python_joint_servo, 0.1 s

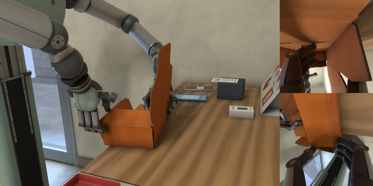R joints 89 56 -120 123 -33 0 -121, 399 -110 847, 2 56 -83, -2 -83 -56, 57, tips 0 -37 145, 23 37 147, 0 37 147, -23 36 147. L joints 47 55 -81 96 -25 16 -55, 514 107 800, 21 -81 -55, 98 17 13, 50, tips 0 32 145, 23 -35 146, 0 -36 146, -23 -36 146. Torso joints 738. Base. Camera 793 -760 1135, -36 89 -28, 93 37 -5
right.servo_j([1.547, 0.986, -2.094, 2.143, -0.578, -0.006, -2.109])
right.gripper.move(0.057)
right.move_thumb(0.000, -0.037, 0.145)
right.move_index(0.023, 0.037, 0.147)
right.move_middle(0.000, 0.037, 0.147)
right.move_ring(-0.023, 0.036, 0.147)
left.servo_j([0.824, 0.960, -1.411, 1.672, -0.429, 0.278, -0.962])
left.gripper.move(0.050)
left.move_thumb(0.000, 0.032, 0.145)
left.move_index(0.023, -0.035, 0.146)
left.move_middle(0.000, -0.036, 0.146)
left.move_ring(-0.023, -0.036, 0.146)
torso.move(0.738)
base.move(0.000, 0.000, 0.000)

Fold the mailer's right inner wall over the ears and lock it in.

right.servo_j([1.526, 0.995, -2.070, 2.059, -0.530, 0.087, -2.147])
right.gripper.move(0.055)
right.move_index(0.023, 0.036, 0.146)
right.move_middle(0.000, 0.035, 0.147)
right.move_ring(-0.023, 0.036, 0.146)
left.servo_j([0.804, 0.954, -1.425, 1.660, -0.409, 0.268, -0.996])
left.gripper.move(0.036)
left.move_thumb(0.000, 0.028, 0.144)
left.move_index(0.023, -0.043, 0.148)
left.move_middle(0.000, -0.036, 0.147)
left.move_ring(-0.023, -0.036, 0.147)
